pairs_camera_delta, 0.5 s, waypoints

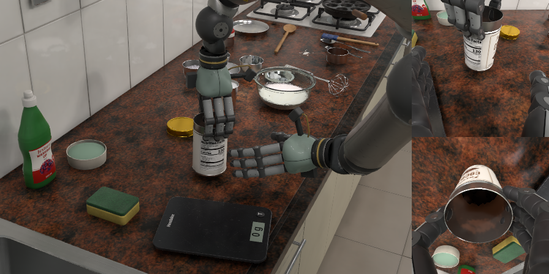R 11 -26 1277, -3 87 50, 32 48 -82, 71, tips 0 -47 145, 23 35 146, 0 42 146, -23 34 146. L 111 27 1219, -75 -3 66, 62 -37 69, 126, tips 0 76 145, 23 -74 147, 0 -74 147, -23 -74 147. Camera 1657, 2 -87 -50

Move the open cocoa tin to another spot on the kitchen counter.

R: position x=+16 y=+19 z=+4 rotation rx=+0.0 ry=+0.1 rz=-0.2 grip=-15 thumb thumb_x=+0 thumb_y=+35 thumb_z=-7 index index_x=+0 index_y=-19 index_z=-4 middle middle_x=+0 middle_y=-25 middle_z=-4 ring ring_x=+0 ring_y=-19 ring_z=-4 | L: position x=+0 y=+0 z=+0
